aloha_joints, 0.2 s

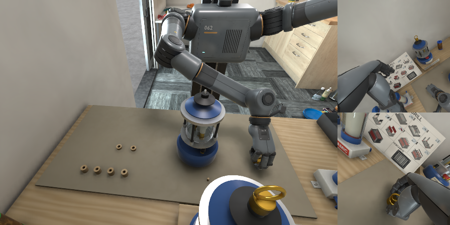R joints 86 23 -99 91 45 -65 101, 584 113 28, 1 0 -100, 100 6 1, 30, tips 17 24 123, 26 71 124, 6 71 124, -13 40 67. L joints 102 75 -52 84 -92 99 -148, 541 200 500, -1 0 -100, -100 0 1, 96, tips 17 13 122, 29 -106 123, 6 -107 125, -18 -107 121. Torso joints 654. Base. Camera 952 -176 562, -75 -7 -66, -8 100 -2
[1.787, 1.315, -0.904, 1.459, -1.609, 1.733, -2.581, 1.00, 0.017, 0.013, 0.122, 0.029, -0.106, 0.123, 0.006, -0.107, 0.125, -0.018, -0.107, 0.121, 1.497, 0.400, -1.732, 1.591, 0.787, -1.133, 1.769, 0.32, 0.017, 0.024, 0.123, 0.026, 0.071, 0.124, 0.006, 0.071, 0.124, -0.013, 0.040, 0.067, 0.654, 0.000, 0.000, 0.000]

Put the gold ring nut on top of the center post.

[1.786, 1.316, -0.904, 1.459, -1.609, 1.733, -2.581, 1.00, 0.017, 0.013, 0.122, 0.029, -0.106, 0.123, 0.006, -0.107, 0.125, -0.018, -0.107, 0.121, 1.497, 0.400, -1.732, 1.591, 0.787, -1.133, 1.769, 0.26, 0.017, 0.027, 0.123, 0.026, 0.067, 0.124, 0.006, 0.066, 0.124, -0.013, 0.040, 0.066, 0.654, 0.000, 0.000, 0.000]
